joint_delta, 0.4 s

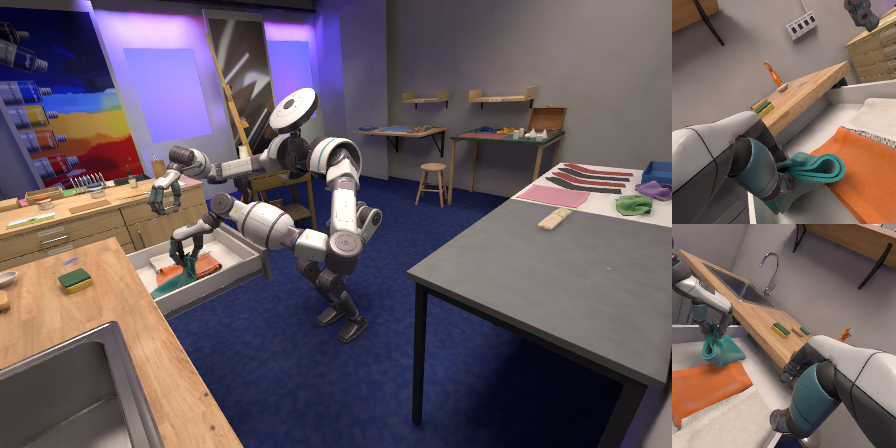R joints 102 59 -47 122 65 -71 30, 732 -189 992, 20 11 -97, 87 45 23, 46, tips 22 25 153, 30 92 155, 6 91 155. L joints 91 46 -51 120 37 -71 44, 782 106 881, 29 -9 -95, -91 29 -30, 4, tips 22 -41 154, 29 -66 156, 6 -64 155. Torso joints 282. Base. Camera 978 1212 1407, -58 -71 -41, -75 66 -8

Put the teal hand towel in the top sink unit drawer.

Rt500499500i500500500m500500500 L462505496546424465567496t503466487i499523490m501510495 B500500500
